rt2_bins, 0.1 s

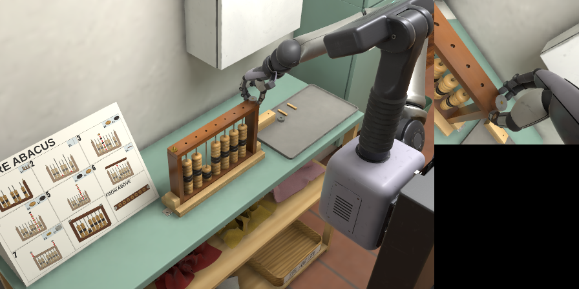R 487 -127 225, -1 0 -100, 99 13 -1, 29, tips 12 19 104, 20 60 105, 5 60 105, -9 34 55. Base. Camera -277 762 1086, 54 -52 -66, -70 -71 0

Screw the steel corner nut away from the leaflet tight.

0 128 128 128 129 127 163 164 128 128 128 128 128 128 128 128 128 128 128 128 128 128 128
